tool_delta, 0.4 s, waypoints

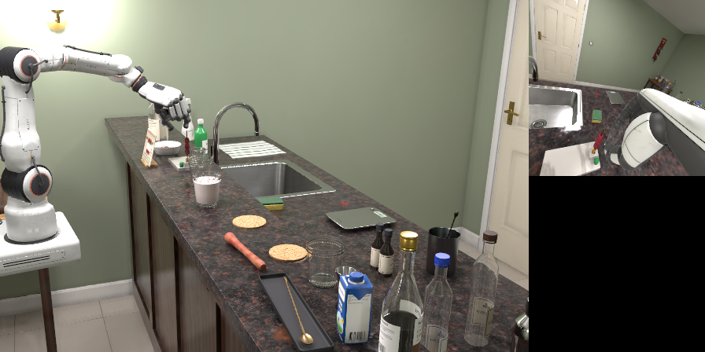R -315 468 2152, 24 94 22, 96 -19 -22, 22, tips 22 35 176, 22 95 178, 9 62 105, -14 57 93, -30 56 84. Base. Camera 647, 0 29 96, 100 -1 0

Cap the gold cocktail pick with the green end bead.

R493486514492498543501t500500500i499502500m500500500r500500501l500500501
